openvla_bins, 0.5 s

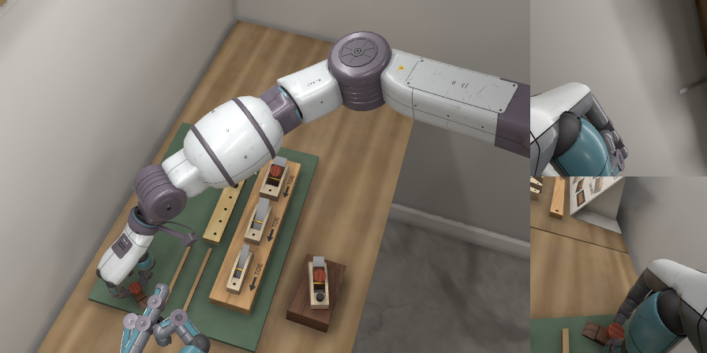R -278 230 1154, -1 58 81, -79 49 -36, 10, tips 21 35 153, 24 76 155, 9 56 79. L -138 164 741, 4 -90 43, 100 4 -2, 0, tips 29 -54 100, 26 -59 154, 8 -54 93. Base. Camera 1130, 1 -58 -81

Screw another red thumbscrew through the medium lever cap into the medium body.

128 133 134 128 128 128 0 128 128 128 128 128 128 128 128 128 128 128 128 128 128 128 0 128 128 128 128 128 128 128 128 128 128 128 128
